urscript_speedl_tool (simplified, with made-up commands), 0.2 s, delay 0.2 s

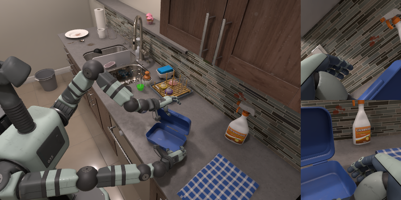R 134 844 584, -1 57 82, 99 -11 8, 54, tips 13 6 105, 18 73 105, 3 72 105, -10 73 102. L 132 692 733, 58 80 17, -63 57 -54, 68, tips 12 1 105, 18 -80 105, 4 -80 105, -10 -80 102. Camera 899, 0 65 76, 100 -1 0

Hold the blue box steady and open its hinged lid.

right: speedl(in_tool([0.000, 0.000, 0.000, 0.00, 0.00, 0.00]), a=5)
right: rq_move(83)
right: set_thumb([0.000, 0.000, 0.000])
right: set_index([0.000, 0.000, 0.000])
right: set_middle([0.000, 0.000, 0.000])
right: set_ring([0.000, 0.000, 0.000])
left: speedl(in_tool([-0.011, -0.031, 0.014, -0.05, -0.01, 0.00]), a=5)
left: rq_move(42)
left: set_thumb([0.000, 0.000, 0.000])
left: set_index([0.000, 0.000, 0.000])
left: set_middle([0.000, 0.000, 0.000])
left: set_ring([0.000, 0.000, 0.000])
